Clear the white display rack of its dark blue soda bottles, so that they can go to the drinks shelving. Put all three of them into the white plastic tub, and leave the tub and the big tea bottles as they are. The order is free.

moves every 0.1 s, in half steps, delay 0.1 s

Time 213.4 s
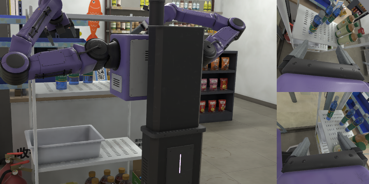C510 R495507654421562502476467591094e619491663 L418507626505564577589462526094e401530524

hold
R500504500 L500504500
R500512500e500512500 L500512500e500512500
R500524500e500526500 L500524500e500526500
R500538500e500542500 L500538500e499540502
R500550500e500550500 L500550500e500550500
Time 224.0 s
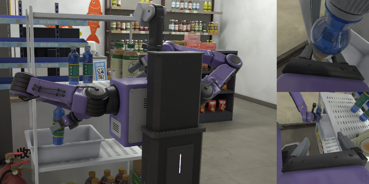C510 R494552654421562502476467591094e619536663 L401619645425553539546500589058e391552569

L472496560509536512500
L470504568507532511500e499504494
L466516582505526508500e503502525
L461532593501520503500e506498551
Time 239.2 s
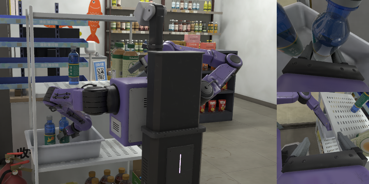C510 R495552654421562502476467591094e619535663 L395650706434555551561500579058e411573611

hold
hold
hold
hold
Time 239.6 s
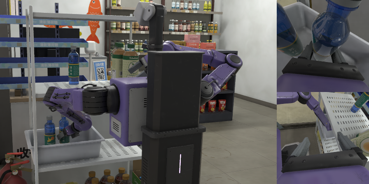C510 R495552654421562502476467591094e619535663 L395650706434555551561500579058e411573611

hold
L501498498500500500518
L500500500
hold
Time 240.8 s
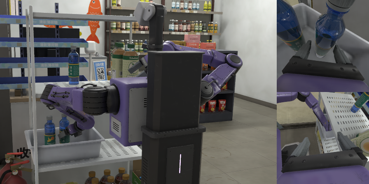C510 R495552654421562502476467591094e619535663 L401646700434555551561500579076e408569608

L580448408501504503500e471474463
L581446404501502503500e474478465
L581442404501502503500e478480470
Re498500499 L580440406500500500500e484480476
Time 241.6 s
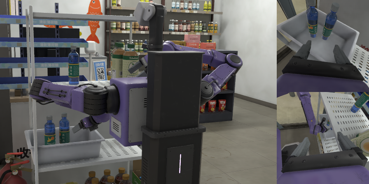C510 R495552654421562502476467591094e619535663 L428626670436556553563500577076e400561597

L570400440492498490500e513438506
L566394447490498489500e518422504
L561388455490498489500e519416500
L555382461490500489500e521412489
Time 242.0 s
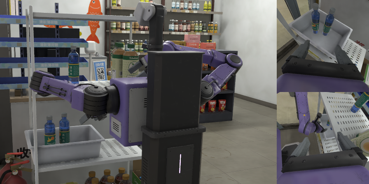C510 R495552654421562502476467591094e619535663 L440609659439561550563499578086e401551597

L547376470491504492500e516416477
L534370479494508494500e512424465
L519370493497512498500e505442458
L505374508500514500500e497462458
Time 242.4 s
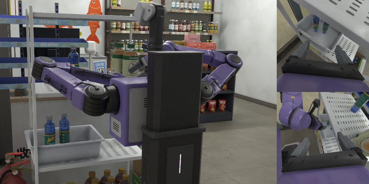C510 R495552654421562502476467591094e619535663 L449588653443567548565500576086e404537594

L487384529502514504500e492484467
L473394551504512505500e491504485
L459410574506508506500
L449424591506506506500
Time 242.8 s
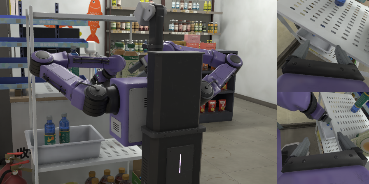C510 R495552654421562502476467591094e619535663 L448568656447566553571500571086e403532588

L442438605507504507500
L438450612e504540540
L437460616507500504500e510540549
L436468618507498504500e516540554
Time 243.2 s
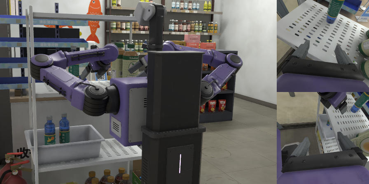C510 R495552654421562502476467591094e619535663 L439556673446563556573501569086e403537592

L439476610507496504500e517532548
L443484599506496506500e519528545
L449492582
L458498564
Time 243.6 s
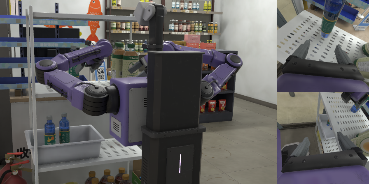C510 R495552654421562502476467591094e619535663 L428551692444560557571500570086e406542601

L471500543503500502500
hold
hold
hold
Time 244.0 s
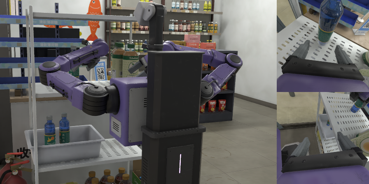C510 R495552654421562502476467591094e619535663 L422551701443559557571500571086e408544604

hold
L497502505
L477506526
L457510551e511520521
L442514567e515524526
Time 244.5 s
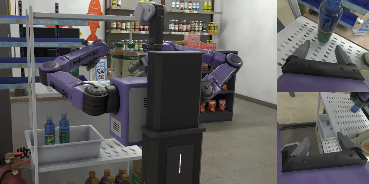C510 R495552654421562502476467591094e619535663 L421551702443559557571500570086e408544605

L439518568e516522527
L446514556502500501500
L460510541
L476504523
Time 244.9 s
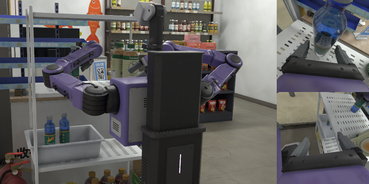C510 R495552654421562502476467591094e619535663 L411554713443559557571500571086e411548609

hold
hold
L500500500502500501463
hold
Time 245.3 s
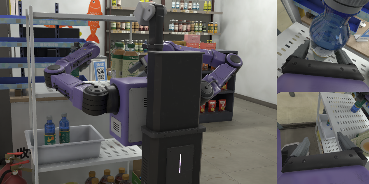C510 R495552654421562502476467591094e619535663 L408554716443558557571500571086e411548610

hold
hold
L500498500
L503490499
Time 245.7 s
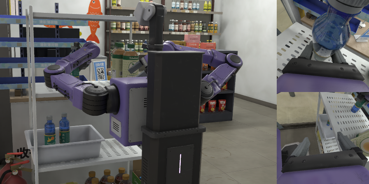C510 R495552654421562502476467591094e619535663 L408554716442558558571500571058e411548610

L505478496
L516466486
L526462474e499488494
L525470475
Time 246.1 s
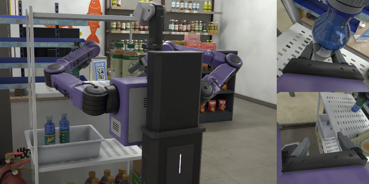C510 R494552655421562502476467591094e619535663 L409552716442558558571500571058e412547610

hold
hold
hold
hold
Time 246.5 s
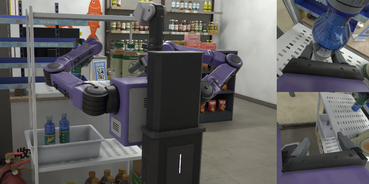C510 R495552654421562502476467591094e619535663 L412549713443558558571500571058e411546609

hold
hold
L501496498
L502494497
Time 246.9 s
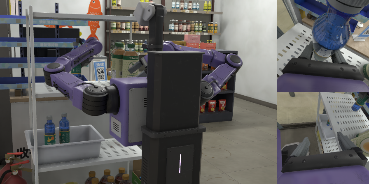C510 R495552654421562502476467591094e619535663 L412549713442558558571500571058e411546609

hold
hold
hold
hold
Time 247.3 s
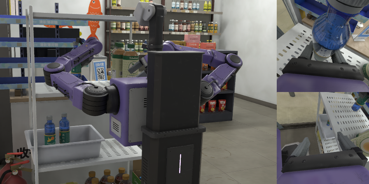C510 R495552654421562502476467591094e619535663 L412548713442558558571500571058e411546609

L514494473498500499500
L526490446
L543484416499500497500e470488460
L552480398498500496500e469484455
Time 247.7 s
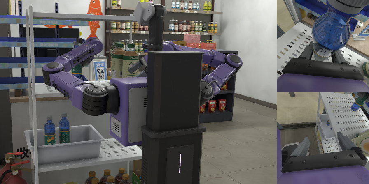C510 R494552655421562502476467591094e619535663 L414548709443558557571500571058e410545607

L561478387e473476453
L564478382497498498500e479464450
L566482378497496498500e487454449
L566486378495496497500e491446445
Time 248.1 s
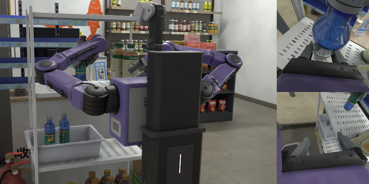C510 R494552654421562502476467591094e620535663 L423545691444560557571499570058e405541599

L568494380495496497500e497440444
L568506382497494498500e503440446
L566524390497494498500
L561544401497492498500
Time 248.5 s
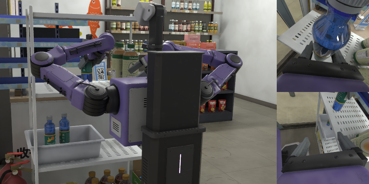C510 R494552654421562502476467591094e619535663 L435543671444561555569499572058e403532589

L552570419
L547592435497494498500e508484495
L538612453495494497500
L533624466495494497500
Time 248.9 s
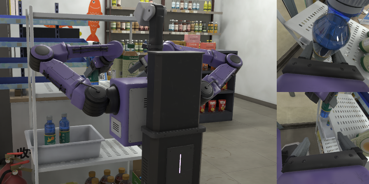C510 R495552654421562502476467591094e619535663 L444554656442562553567499574058e405526584

L526632481e506522544
L522634488498496499500e507532554
L515634498e504548561
L510634504
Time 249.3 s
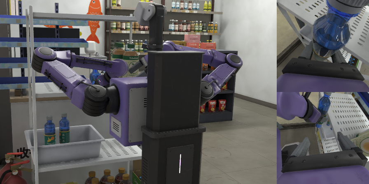C510 R495552654421562502476467591094e619535663 L449576652441564550565500576058e406529590

L505632510502500501500
L499628516503502502500e502576553
L494618522504506505500
L488604528506508506500
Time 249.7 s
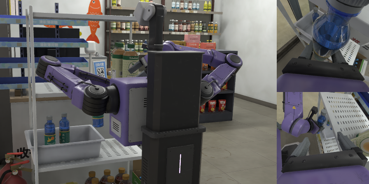C510 R495552654421562502476467591094e619535663 L450600653440563550564500577058e407539601

L477582533508510510500
L470560538511514512500
L459536547516518517500e478550482
L448516557519522519500
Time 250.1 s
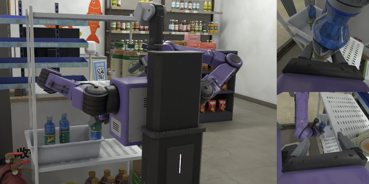C510 R495552654421562502476467591094e619535663 L447616659440558555568500573058e406552605

L435502570519522519500
L427498580518522516500
L427510587513516510500e484496473
L433530590506510506500e494502494
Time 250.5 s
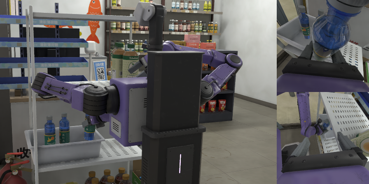C510 R495552654421562502476467591094e619535663 L437619670443546568577500564058e402555600

L439554591498504499500e510514518
L444570590493498496500e519520533
L449580586489492491500e528530543
L454580582487486490500e535538550
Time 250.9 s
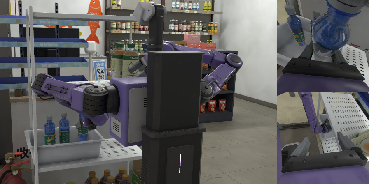C510 R494552654421562502476467591094e619535663 L426628686445545571579500561058e403557602

L459570574487482490500
L466558563489478491500
L475546548494478491500
L482540533497478493500
